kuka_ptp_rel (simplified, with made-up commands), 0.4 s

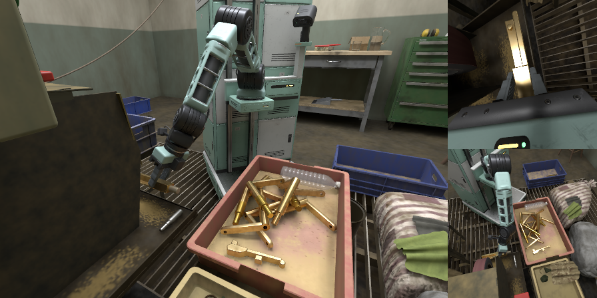R joints 32 54 -13 90 139 -26 136, 627 -598 161, -9 -51 -86, -67 67 -33, 32. Torso joints 353. Camera 1242 -556 538, -87 25 -42, 28 96 -1

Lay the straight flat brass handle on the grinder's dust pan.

PTP_REL {A1 2.31, A2 4.65, A3 0.89, A4 -5.24, A5 0.16, A6 0.06, A7 -1.16}
GRIP(0.0)
